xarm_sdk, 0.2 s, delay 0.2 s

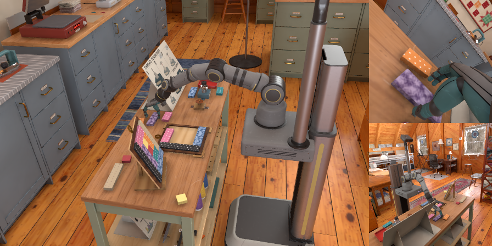R 677 -107 809, 0 0 -100, 100 -5 0, 57, tips 13 4 105, 18 74 106, 4 74 106. Base. Camera 103 1377 1796, 22 -81 -55, -97 -23 -5
arm.set_servo_cartesian([677.4, -106.5, 808.7, -180.0, 0.1, 87.2])
arm.set_gripper_position(606)
arm.move_thumb(13.3, 4.1, 104.7)
arm.move_index(18.0, 74.3, 105.6)
arm.move_middle(3.6, 74.0, 105.7)
base.move(0.0, 0.0, 0.0)

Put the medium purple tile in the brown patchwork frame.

arm.set_servo_cartesian([677.1, -107.1, 797.2, -180.0, 0.0, 87.2])
arm.set_gripper_position(479)
arm.move_thumb(12.6, 10.1, 104.7)
arm.move_index(18.0, 68.1, 105.6)
arm.move_middle(3.7, 66.1, 105.8)
base.move(0.0, -0.2, 0.0)
